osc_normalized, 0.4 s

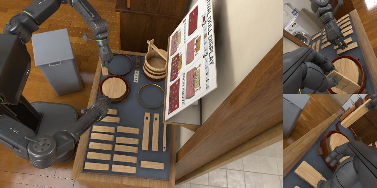R 492 -13 71, 1 -1 -100, -1 100 -1, 39, tips 12 14 105, 20 65 106, 5 65 105, -8 33 56, -17 33 50. L 479 182 188, -2 -1 -100, -43 90 0, 3, tips 13 -31 104, 20 -46 105, 6 -47 105, -9 -35 47, -18 -35 43. Base. Camera 669 -495 1183, 2 46 -89, 99 8 6

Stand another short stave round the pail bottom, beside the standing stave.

[-0.001, -0.001, -0.020, -0.009, 0.001, -0.011, 0.04, 0.000, 0.000, 0.000, 0.000, 0.000, 0.000, 0.000, 0.000, 0.000, 0.000, 0.000, 0.000, 0.000, 0.000, 0.000, 0.077, 0.011, -0.068, 0.003, -0.014, -0.017, 1.00, 0.000, 0.000, 0.000, 0.000, 0.000, 0.000, 0.000, 0.000, 0.000, 0.000, 0.000, 0.000, 0.000, 0.000, 0.000, 0.000, 0.000, 0.000]
